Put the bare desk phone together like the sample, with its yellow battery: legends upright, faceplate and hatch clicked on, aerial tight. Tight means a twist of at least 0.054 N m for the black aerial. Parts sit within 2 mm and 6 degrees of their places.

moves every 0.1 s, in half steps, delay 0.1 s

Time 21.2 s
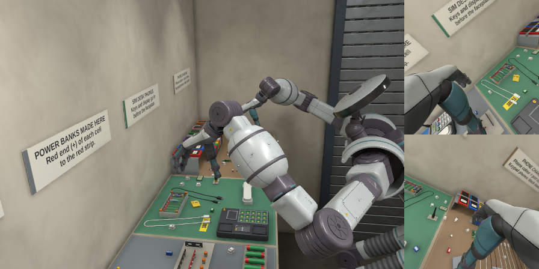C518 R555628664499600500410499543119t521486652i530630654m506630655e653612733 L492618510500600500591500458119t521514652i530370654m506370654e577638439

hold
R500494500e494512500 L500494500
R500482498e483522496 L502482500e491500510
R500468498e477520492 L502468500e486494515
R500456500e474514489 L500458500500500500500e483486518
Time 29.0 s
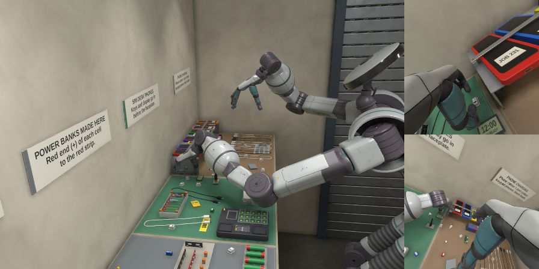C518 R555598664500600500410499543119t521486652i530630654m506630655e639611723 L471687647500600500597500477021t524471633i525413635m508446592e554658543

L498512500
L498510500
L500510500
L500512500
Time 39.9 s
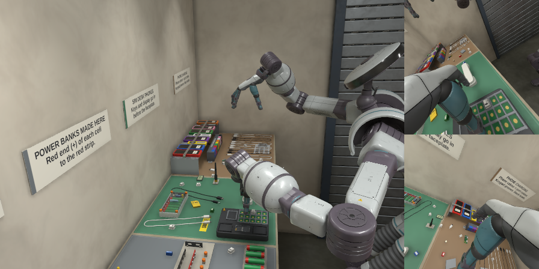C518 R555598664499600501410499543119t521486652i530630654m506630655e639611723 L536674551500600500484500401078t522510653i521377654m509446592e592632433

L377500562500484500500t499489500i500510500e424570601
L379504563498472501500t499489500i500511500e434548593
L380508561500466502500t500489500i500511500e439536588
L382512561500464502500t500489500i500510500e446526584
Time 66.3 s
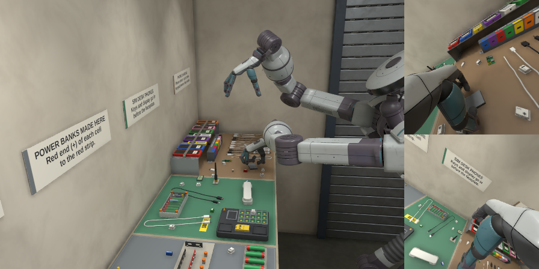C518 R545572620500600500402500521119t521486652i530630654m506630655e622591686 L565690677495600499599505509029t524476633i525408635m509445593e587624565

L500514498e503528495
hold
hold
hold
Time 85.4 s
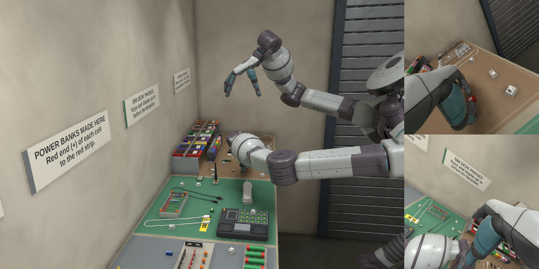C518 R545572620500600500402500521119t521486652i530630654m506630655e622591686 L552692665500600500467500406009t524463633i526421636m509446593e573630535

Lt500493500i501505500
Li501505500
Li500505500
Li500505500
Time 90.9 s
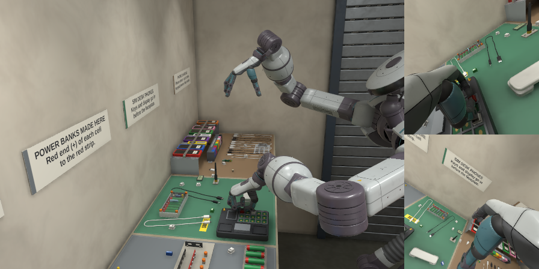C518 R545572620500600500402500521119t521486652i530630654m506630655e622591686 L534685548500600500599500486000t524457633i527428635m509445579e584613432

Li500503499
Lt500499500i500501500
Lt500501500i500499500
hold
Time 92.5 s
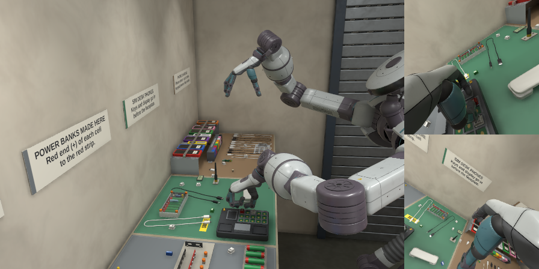C518 R545572620500600500402500521119t521486652i530630654m506630655e622591686 L534680549500600500599500486007t524461633i526423635m509445592e584611433

L468468612500504500500e444480600
L465472623e445488614
L465470625500504500500e453488616
L467472624e459488616
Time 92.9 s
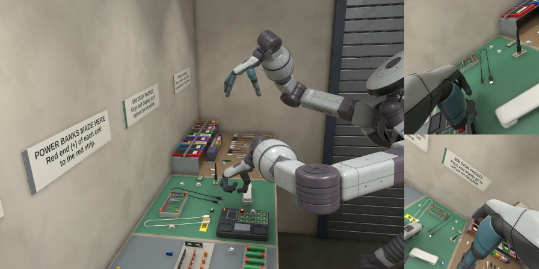C518 R545572620500600500402500521119t521486652i530630654m506630655e622590686 L527672574501600500599499484007t524461633i526423635m509445592e571607459

L468470622501504502500e467488617
L468472622e475490619
L465468623501502502500e480488621
L465474623500504502500e486492622
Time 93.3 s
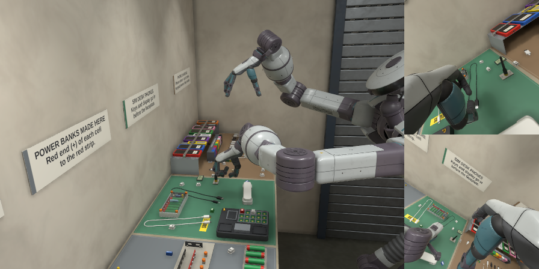C518 R545571620500600500402500520119t521486652i530630654m506630654e622590686 L521666598501600500598499482007t524461633i526423635m509445592e566604479

L465474623e494492624
L465476623501504502500e502492626
L466492621e508502624
L469532608501502502500e513524613
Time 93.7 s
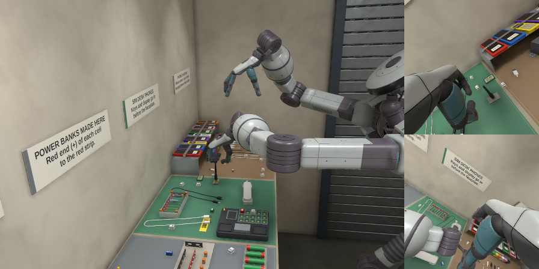C518 R545572620500600500402500521119t521486652i530630654m506630655e622590686 L514661625501600499598499479007t524461633i526423635m509445592e565602506

L474572590501502502500e517544597
L479590567e517550572
L484590548e518550554
L489572528503502505500
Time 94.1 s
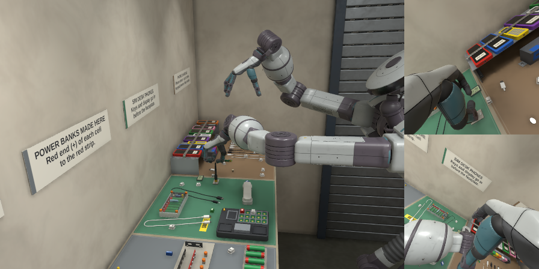C518 R545572620500600500402500521119t521486652i530630654m506630655e622591686 L508672646502600499598498478007t524461633i526423635m509445592e568609529

L494548517e508540518
L496528507e504530507
hold
L499502498500500500500
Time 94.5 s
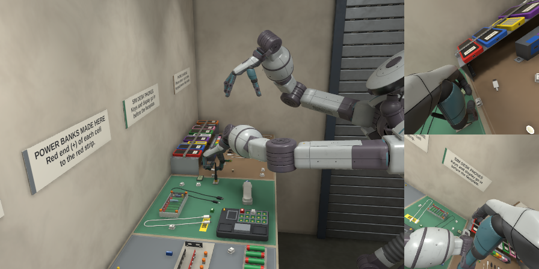C518 R545572620500600500402500521119t521486652i530630654m506630655e622591686 L507684650500600500597500477007t524461633i526423635m509445592e571618535

hold
hold
hold
hold
L500516506t500502500i500498500
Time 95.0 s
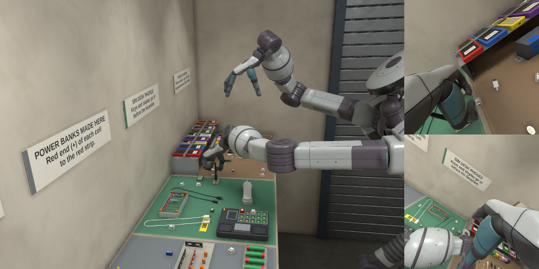C518 R545572620500600500402500521119t521486652i530630654m506630654e622591686 L507684650500600500597500477007t524461633i526423635m509445592e571618535

L501530511500498500500
L502534509
L501526504
L502520500
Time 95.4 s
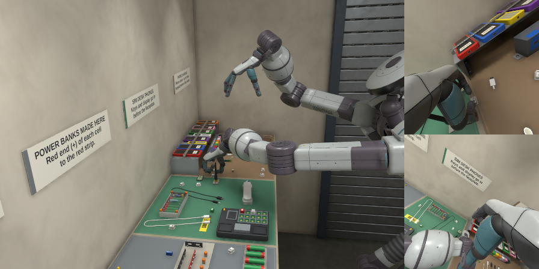C518 R545572620500600500402500521119t521486652i530630654m506630654e622591686 L507690652500600500598500478009t524463633i526421635m509445592e572621537

L500514500
hold
L500502500
hold
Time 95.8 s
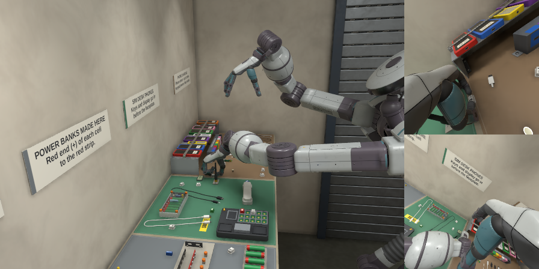C518 R545572620500600500402500521119t521486652i530630654m506630655e622591686 L507692652500600500598500478009t524463633i526421635m509445592e572623538

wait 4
L500498498
hold
hold
hold
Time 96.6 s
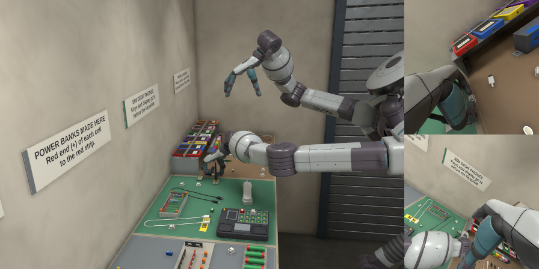C518 R545572620500600500402500521119t521486652i530630654m506630655e622591686 L507692652500600500598500478009t524463633i526421635m509445592e572623537

Lt500496500i500504500
Lt500494500i500505500
Li500505500
Li501505500
Lt500500499i500502499
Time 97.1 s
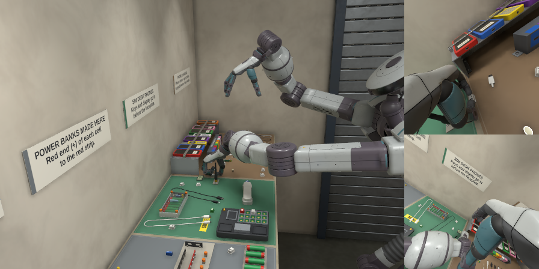C518 R545572620500600500402500521119t521486652i530630654m506630655e622591686 L507692652500600500598500478004t524459634i526424636m509445592e572623537

Lt501498498i501504497m500500497
Lm500501496
Lt501495498i501505498
Lm500500496
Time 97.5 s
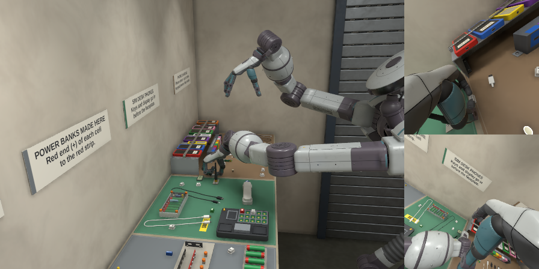C518 R545572620500600500402500521119t521486652i530630654m506630655e622591686 L507692652500600500598500478004t524460633i527425635m509446589e572623537

Lm500500496
Lm500500496
L500494500m500500496
L500484500
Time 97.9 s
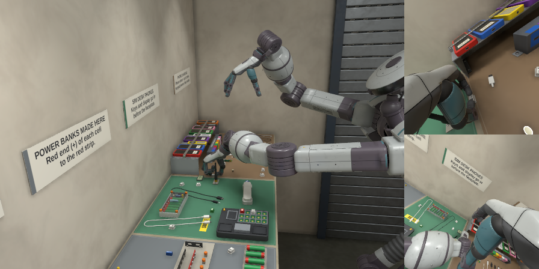C518 R545572620500600500402500521119t521486652i530630654m506630655e622591686 L507692652500600500598500478004t524460633i527425636m509446585e572623537

L501466496m500500496
L504446491e490466483
L508422477m500499497e484452465
L510400459e480444448
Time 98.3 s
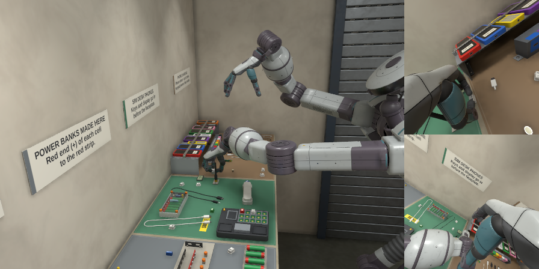C518 R545572620500600500402500521119t521486652i530630654m506630654e622591686 L508685651500600500597500478004t524460633i527425636m509446581e571619535

L515390448e481440436
L520390437e483442428
L526420420e484458414
L533466399e486480391
